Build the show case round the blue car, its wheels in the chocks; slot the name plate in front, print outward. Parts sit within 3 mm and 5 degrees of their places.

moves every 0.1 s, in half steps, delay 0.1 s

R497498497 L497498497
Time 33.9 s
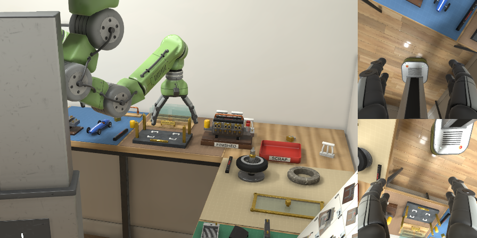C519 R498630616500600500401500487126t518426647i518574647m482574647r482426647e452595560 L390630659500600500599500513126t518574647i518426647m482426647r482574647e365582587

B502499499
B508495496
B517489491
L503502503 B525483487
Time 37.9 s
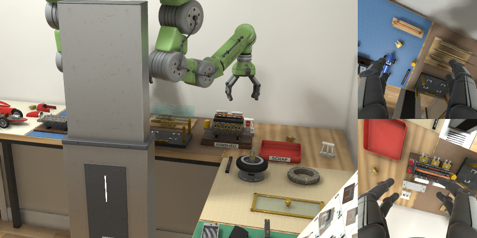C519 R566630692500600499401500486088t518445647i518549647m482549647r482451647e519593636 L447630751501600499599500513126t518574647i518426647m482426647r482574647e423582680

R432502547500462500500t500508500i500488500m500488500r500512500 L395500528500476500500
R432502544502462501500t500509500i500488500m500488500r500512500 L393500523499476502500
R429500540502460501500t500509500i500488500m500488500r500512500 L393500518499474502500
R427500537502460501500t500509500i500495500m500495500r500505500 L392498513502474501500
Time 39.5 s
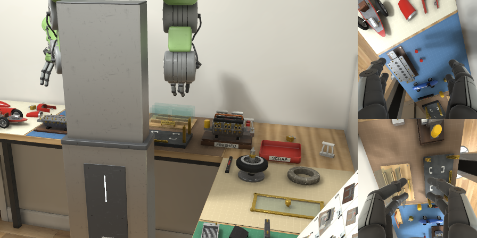C519 R502633716501600500472500404042t518471647i518529647m482529647r482471647e503592642 L357630750501600500565499576126t518574647i518426647m482426647r482574647e387583680

R420502503501460503500 L436496475499484502500
R420502503501460503500 L465498485
R420502503502462501500
R420502503500462500500 L502496497502500501500
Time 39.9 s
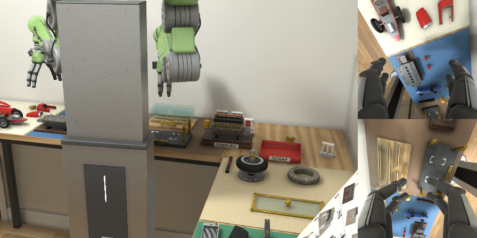C519 R486634717501600500497500400042t518471647i518529647m482529647r482471647e499591644 L345630746501600499558500581126t518574647i518426647m482426647r482574647e381582679

R421502502499462502500
R420500503501460503500
R420500503501460503500
R418502502502462501500
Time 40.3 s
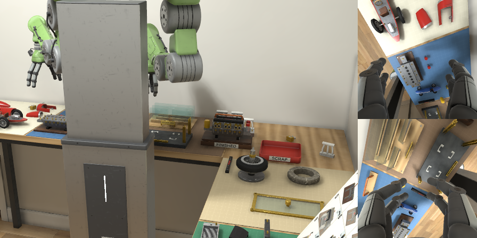C519 R467634718501600500529499404042t518471647i518529647m482529647r482471647e493590648 L345630746500600500558500581126t518574647i518426647m482426647r482574647e381582679

R420502503502462501500
R418502502501462503500
R420500503499462502500
R420500503502460501500
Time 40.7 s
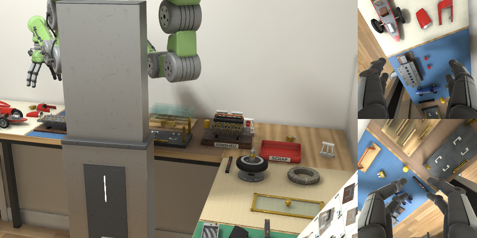C519 R451635719501600500552499414042t518471647i518529647m482529647r482471647e486589652 L345630746500600500558500581126t518574647i518426647m482426647r482574647e381582679

R420500503502460501500
R419502501501462503500
R421502502501462503500
R420504503501460503500
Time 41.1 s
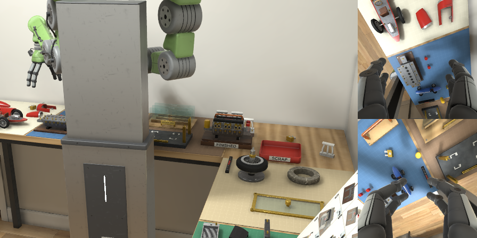C519 R434635721501600500574499432042t518471647i518529647m482529647r482471647e476586657 L345630746500600500558500581126t518574647i518426647m482426647r482574647e381582679

R420508503502460501500
R423528503502462501500
R430552502501466503500
R455578502501478503500
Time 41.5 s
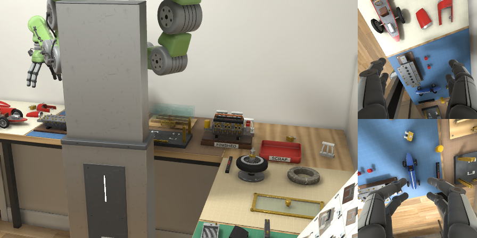C519 R415640722501600500591499459042t518471647i518529647m482529647r482471647e466582662 L345630746500600500558500581126t518574647i518426647m482426647r482574647e381582679

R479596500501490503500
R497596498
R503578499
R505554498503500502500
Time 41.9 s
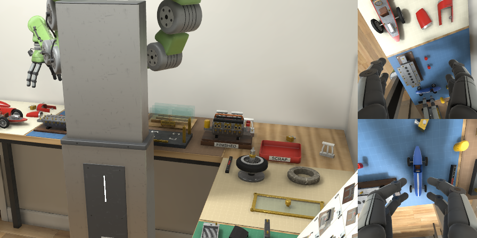C519 R410659722501600499594499467042t518471647i518529647m482529647r482471647e461586665 L345630746500600500558500581126t518574647i518426647m482426647r482574647e382582679

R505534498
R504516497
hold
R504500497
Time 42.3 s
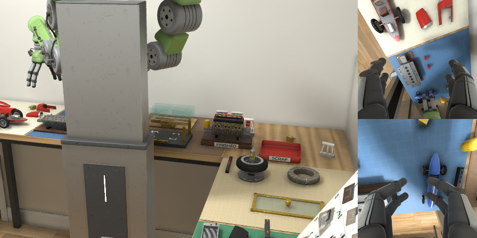C519 R410665722500600500594500467042t518471647i518529647m482529647r482471647e461589665 L345630746500600500558500581126t518574647i518426647m482426647r482574647e381582679

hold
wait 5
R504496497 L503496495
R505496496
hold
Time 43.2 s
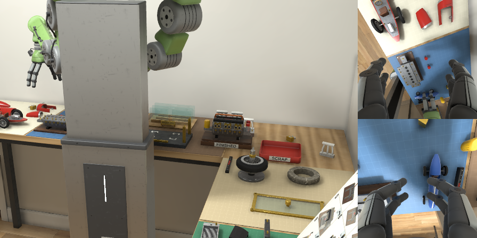C519 R410665722500600500594500467042t518471647i518529647m482529647r482471647e461589665 L345630746501600500558500581126t518574647i518426647m482426647r482574647e382582679

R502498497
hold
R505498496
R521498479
